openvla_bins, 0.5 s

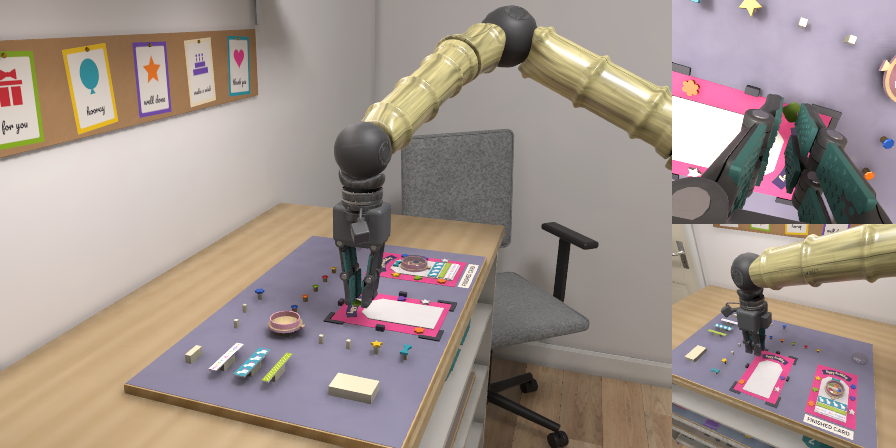R 41 108 1016, 0 95 32, -93 -11 34, 14. Camera 498, -1 -95 -31

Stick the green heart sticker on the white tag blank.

168 152 135 128 128 128 27
